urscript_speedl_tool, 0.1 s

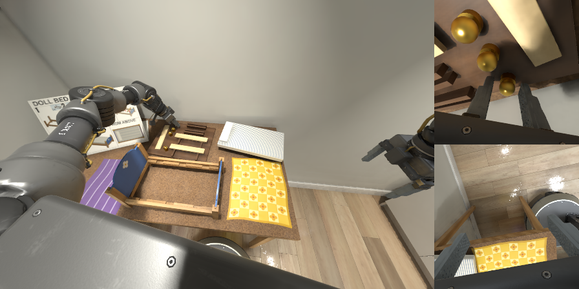R 486 392 207, 0 100 0, -8 0 -100, 110. L -252 599 669, 33 91 26, -62 0 79, 36. Base. Camera 635, 0 77 64, 100 0 0

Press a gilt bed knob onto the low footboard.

speedl(in_tool([0.000, 0.000, 0.000, 0.00, 0.00, 0.00]), a=5) # right
rq_move(0) # right
speedl(in_tool([0.000, 0.000, 0.000, 0.00, 0.00, 0.00]), a=5) # left
rq_move(255) # left
set_base([0.000, 0.000, 0.00])
